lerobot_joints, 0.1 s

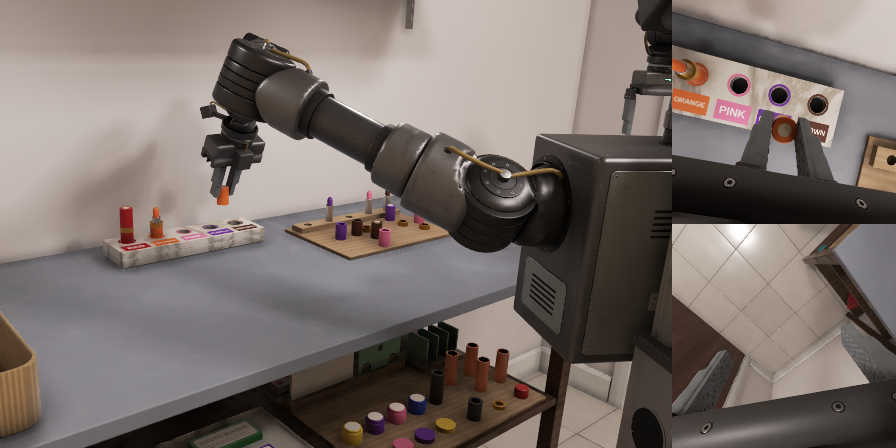R joints 141 16 -141 68 -84 55 122, 572 -312 263, 0 0 -100, 0 100 0, 110. L joints 129 56 -128 76 -74 4 -41, 597 598 120, 35 21 -91, 52 -85 0, 23. Torso joints 549. Base. Camera -761 623 460, 94 -18 -29, -17 -98 5
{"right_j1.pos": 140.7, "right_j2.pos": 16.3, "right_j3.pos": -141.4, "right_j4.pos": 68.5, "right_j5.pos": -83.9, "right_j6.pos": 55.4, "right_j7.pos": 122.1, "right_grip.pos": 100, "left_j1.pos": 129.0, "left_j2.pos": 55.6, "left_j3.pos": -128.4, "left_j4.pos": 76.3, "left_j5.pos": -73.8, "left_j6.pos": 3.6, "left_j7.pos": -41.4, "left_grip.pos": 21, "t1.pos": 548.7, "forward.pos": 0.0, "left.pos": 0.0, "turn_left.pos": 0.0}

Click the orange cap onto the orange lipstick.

{"right_j1.pos": 140.7, "right_j2.pos": 16.3, "right_j3.pos": -141.4, "right_j4.pos": 68.4, "right_j5.pos": -83.9, "right_j6.pos": 55.4, "right_j7.pos": 122.1, "right_grip.pos": 100, "left_j1.pos": 130.8, "left_j2.pos": 58.2, "left_j3.pos": -130.1, "left_j4.pos": 68.4, "left_j5.pos": -74.5, "left_j6.pos": 5.4, "left_j7.pos": -50.9, "left_grip.pos": 0, "t1.pos": 548.7, "forward.pos": 0.0, "left.pos": 0.0, "turn_left.pos": 0.0}
